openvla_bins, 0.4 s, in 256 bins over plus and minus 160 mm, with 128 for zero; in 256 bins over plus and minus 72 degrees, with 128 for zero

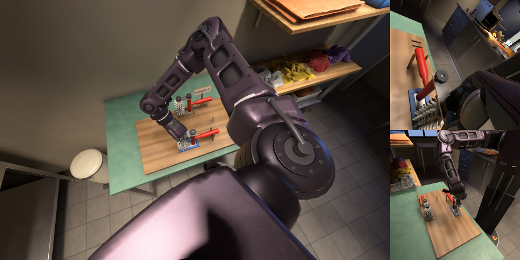R -62 26 614, 0 47 88, 85 47 -25, 21, tips 14 16 90, 14 62 92, 5 37 62, -8 34 56, -18 33 50. Base. Head -39 62. Camera 710, 0 -47 -88

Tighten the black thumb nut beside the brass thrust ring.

128 131 134 128 105 85 66 128 128 128 128 128 128 128 128 128 128 128 128 128 128 128 128 128 128 128 128
